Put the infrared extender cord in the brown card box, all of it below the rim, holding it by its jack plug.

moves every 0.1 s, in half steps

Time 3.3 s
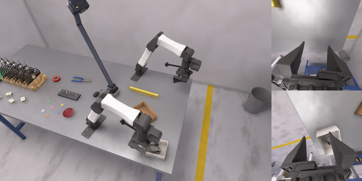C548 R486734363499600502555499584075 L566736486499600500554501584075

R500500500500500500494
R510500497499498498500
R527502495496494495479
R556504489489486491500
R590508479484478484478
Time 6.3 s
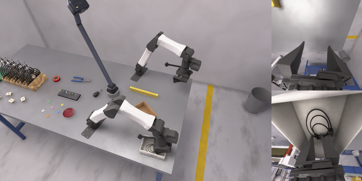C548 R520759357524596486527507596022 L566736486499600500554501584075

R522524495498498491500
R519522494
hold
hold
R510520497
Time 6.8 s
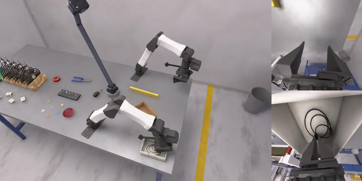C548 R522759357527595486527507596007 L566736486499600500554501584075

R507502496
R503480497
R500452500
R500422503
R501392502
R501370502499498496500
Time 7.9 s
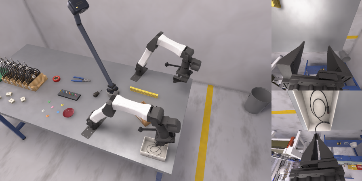C548 R524729356535592482528508596007 L566736486499600500554501584075

R485378529
R482426528503498497500
hold
hold
hold
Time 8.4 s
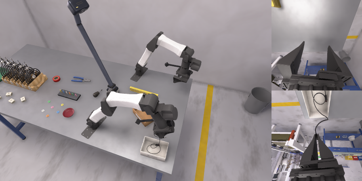C548 R523712358543588480528509596007 L566736486499600500554501584075

hold
R498512513
hold
R502504512501496502500
R503480516495486497500
R504448523485470492500
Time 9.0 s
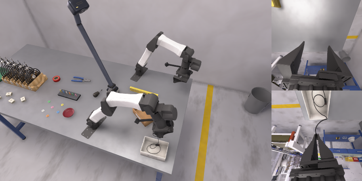C548 R522712358541589481527508596007 L566736486499600500554501584075

R507406536469450485500
R509362545452430478500
R506324547437418469500
R505306540426414465500
R502306530419416466500
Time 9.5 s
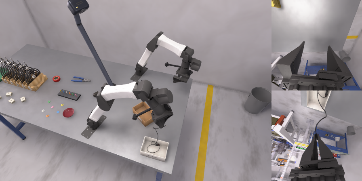C548 R523699366553583480499524597007 L566736486499600500554501584075

R498320523413420471500
R501336517408426478500
R502344512405430481500
R501340504399438480500
R496332498397442480500
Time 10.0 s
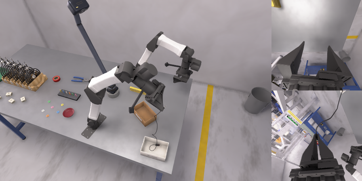C548 R523666372577559476466570563007 L566736486499600500554501584075

R493324495393450478500
R496316493393456475500
R499312496398466469500
R502310499410476461500
R501304507426486447500
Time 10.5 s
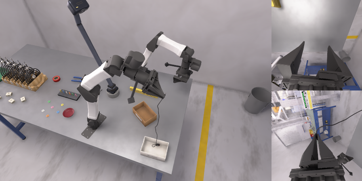C548 R522641371589535471466594509007 L566736486499600500554501584075

R499300517443490436500
R489300533458492428500
R478310548469490429500
R466342568478488440500
R459380585484484456500
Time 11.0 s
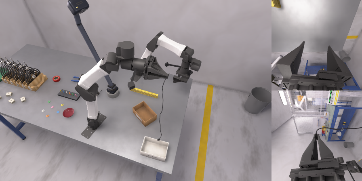C548 R523613376596498474498599484007 L566736486499600500554501584075

R454418597491480474500
R449448604496476485500
R450470605498474494500
R451484607499474498500
R451494607498472504500
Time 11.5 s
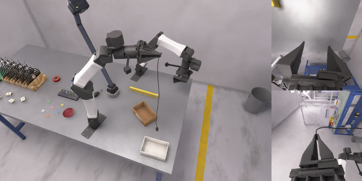C548 R517603396599487490512598483007 L566736486499600500554501584075

R454502607498472507500
R459514606496472511500
R460524605496472514500
R462538598496472519500
R466550587494474524500
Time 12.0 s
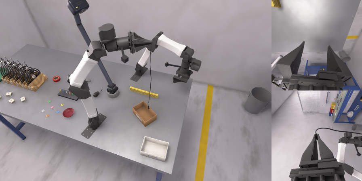C548 R510604418599490512512598485007 L566736486499600500554501584075

R469560568493478529500
R473566554492484533500
R477566538493488532500
R478556524494494526500
R488544510496498519500
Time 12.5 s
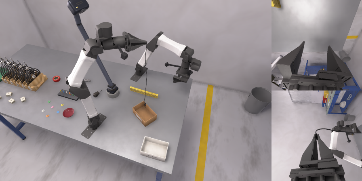C548 R506612429597504524500598482007 L566736486499600500554501584075

R493534504
hold
hold
R494510500500500506500
R494508500
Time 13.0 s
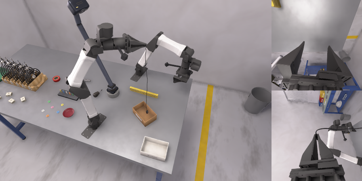C548 R506615429597509524495598481007 L566736486499600500554501584075

hold
hold
hold
hold
hold
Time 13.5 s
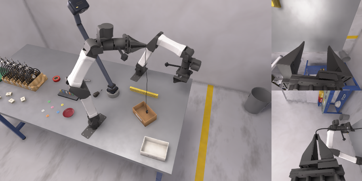C548 R506616429596511524494598480007 L566736486499600500554501584075

hold
hold
hold
hold
hold
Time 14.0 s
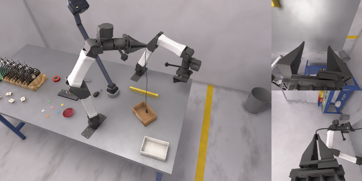C548 R506616429596511524494598480007 L566736486499600500554501584075

hold
hold
hold
hold
hold
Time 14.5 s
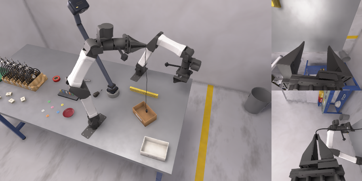C548 R506616429596511524494598480007 L566736486499600500554501584075

hold
hold
hold
hold
hold
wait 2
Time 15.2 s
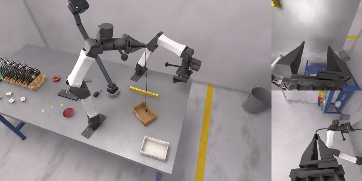C548 R506616429596511524494598480007 L566736486499600500554501584075

hold
R494524500498500510500
R496548498496500519500
R494574500493500529500
R494594500491500539500
R493610498489500546500
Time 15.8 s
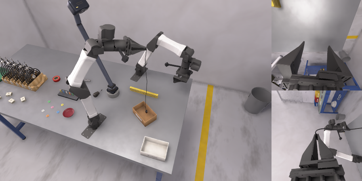C548 R506622430595519524486597478007 L566736486499600500554501584075

R489616496489500552500
R490626495487500556500
R493632495487500558500
R494608492490500547500
R492576494
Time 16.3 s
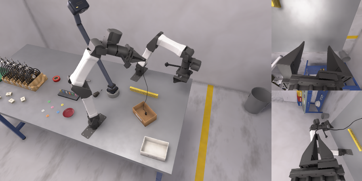C548 R506640429586546522461588471007 L566736486499600500554501584075

hold
R492522496499500511500
hold
hold
hold
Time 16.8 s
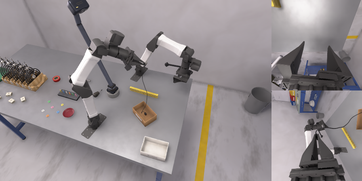C548 R504644429583552521455584470007 L566736486499600500554501584075

hold
hold
hold
hold
hold
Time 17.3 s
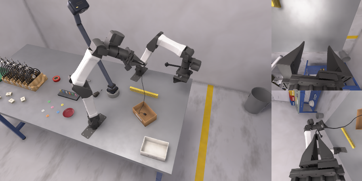C548 R504645429583552521455584470007 L566736486499600500554501584075

hold
hold
hold
hold
hold
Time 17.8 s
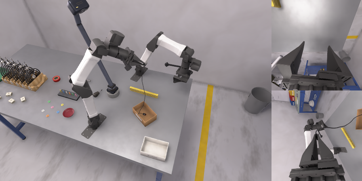C548 R504645429583552521455584470007 L566736486499600500554501584075

hold
hold
hold
hold
hold
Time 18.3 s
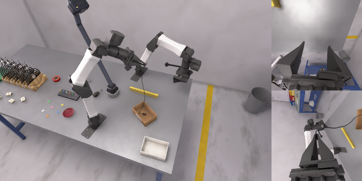C548 R504645429583552521455584470007 L566736486499600500554501584075

hold
hold
hold
R512514498501502504500
R521522498501504507500
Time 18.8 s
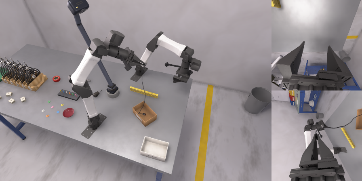C548 R504645429583552521455584470007 L566736486499600500554501584075

R538536499499506511500
R554550502497506515500
R564560511497504518500
R566566520499500517500
R564570532500498518500
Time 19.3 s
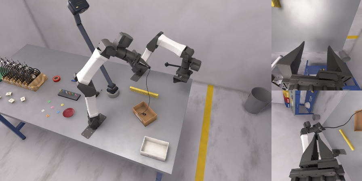C548 R513653429579559517447579469007 L566736486499600500554501584075

R560574541498494520500
R554580546498492523500
R542586546498492525500
R512582542496490527500
R482576534496490527500
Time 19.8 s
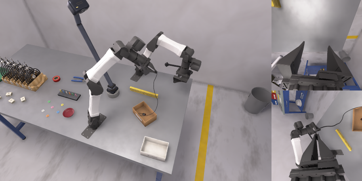C548 R521666435571569518439571465007 L566736486499600500554501584075

R449580527495488531500
R424584522492488533500
R401572513493486529500
R386556508495488525500
R383548504497488521500
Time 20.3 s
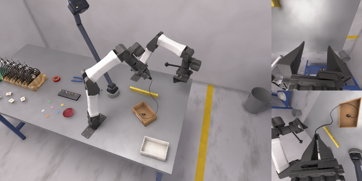C548 R511683440554583517429555456007 L566736486499600500554501584075

R392546505497488521500
R407552505495490522500
R422558503494492521500
R436556502494494521500
R448548500496496517500
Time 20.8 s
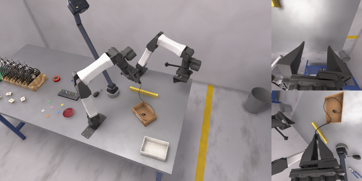C548 R496692440542589517426545449007 L566736486499600500554501584075

R465530498499498511500
R476514499501498507500
hold
hold
hold
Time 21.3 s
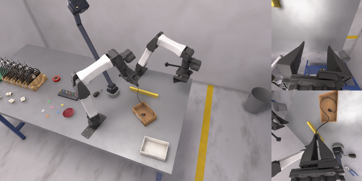C548 R493696440538591516425540448007 L566736486499600500554501584075

hold
hold
hold
R496516493500502506500
R506534485498506513500
R519554479494510518500
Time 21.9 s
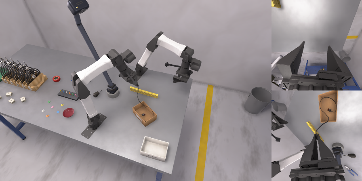C548 R493697440537591515424540448007 L566736486499600500554501584075

R536572477492512522500
R555588482491514526500
R569594489492512528500
R580588495496510527500
R590576498502508521500
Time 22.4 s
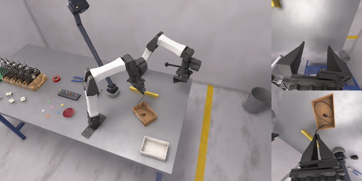C548 R503713436522597506414522454007 L566736486499600500554501584075

R584568491508506519500
R571572479510506521500
R553578463511506525500
R535580452512504527500
R517580446512502529500
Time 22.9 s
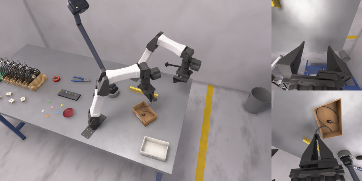C548 R514727429509599509409512461007 L566736486499600500554501584075

R500576448513498528500
R487574453513496528500
R477572464512492527500
R475562477509492523500
hold
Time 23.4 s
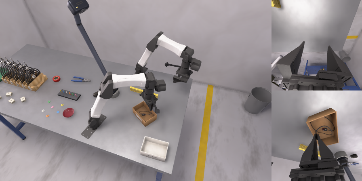C548 R513737420497599514408502461007 L566736486499600500554501584075

hold
R493518504
hold
hold
R494520500507498502500
R493526498510496499500
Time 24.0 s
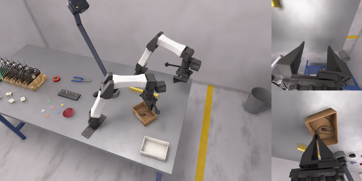C548 R513738421495599516409502459007 L566736486499600500554501584075

R487542498514494498500
R486550496519492497500
R489552499523492493500
R494554502523490491500
R501550504522492489500
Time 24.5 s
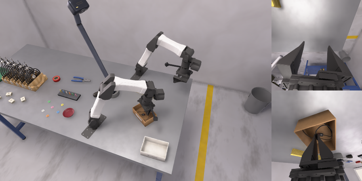C548 R507750419489597523410500457007 L566736486499600500554501584075

R505544506518492487500
R511532507516494484500
R514520507
R515506506
R515498503
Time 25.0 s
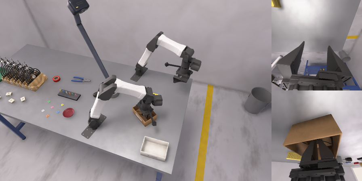C548 R506758420491595529411505455007 L566736486499600500554501584075

hold
R513496500504498492500
hold
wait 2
R512496498502500493511
hold
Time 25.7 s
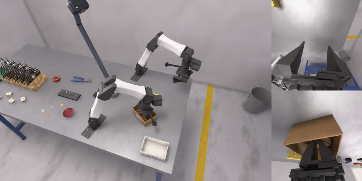C548 R506758420492595530411506454016 L566736486499600500554501584075

hold
hold
R504492499
R502480499
R499464498
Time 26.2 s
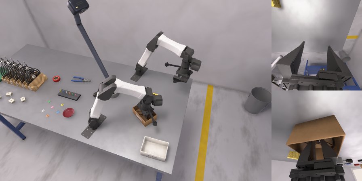C548 R507758420493595530412508454018 L566736486499600500554501584075

R497444497
R499418498
R500388500
R498366501502500490514
R492352499501500489500
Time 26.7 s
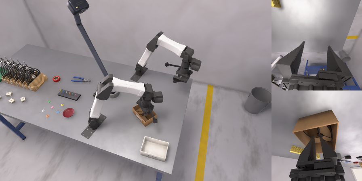C548 R508747420494595530412509454018 L566736486499600500554501584075

R483350499502500487540
R480352498503500482527
R479366500504500481506
R482390500504500481500
R486418502504500486500
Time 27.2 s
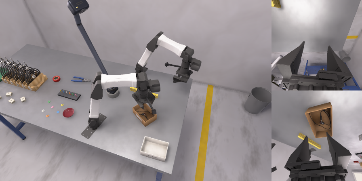C548 R508723419507595531414521454060 L566736486499600500554501584075

R490448503
hold
hold
hold
hold
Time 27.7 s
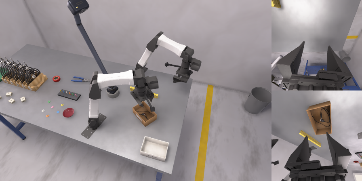C548 R507719419508595531414523454060 L566736486499600500554501584075

hold
hold
hold
hold
hold
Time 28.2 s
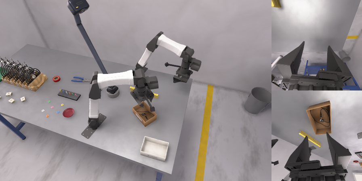C548 R507719419508595531414522454060 L566736486499600500554501584075

hold
hold
hold
hold
hold
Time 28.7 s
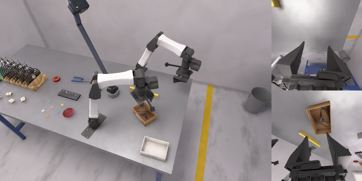C548 R507719419508595531414522454060 L566736486499600500554501584075

hold
hold
hold
hold
hold
